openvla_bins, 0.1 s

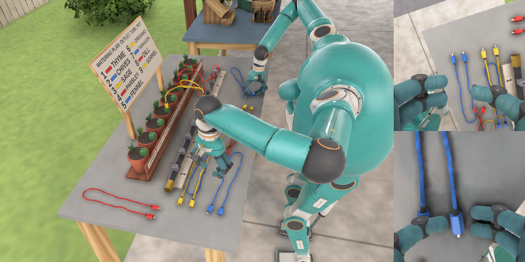R 299 -195 1628, -5 78 62, 98 -8 18, 26, tips 0 -22 129, 12 21 131, -12 21 131. L 43 121 938, 6 76 65, -82 -33 47, 26, tips 0 22 129, 12 -21 130, -12 -21 130. Base. Camera 933, -8 -76 -65

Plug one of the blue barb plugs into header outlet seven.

127 128 128 128 125 126 53 128 128 128 128 128 128 128 128 128 128 128 128 128 128 128 53 128 128 128 128 128 128 128 128 128 128 128 128
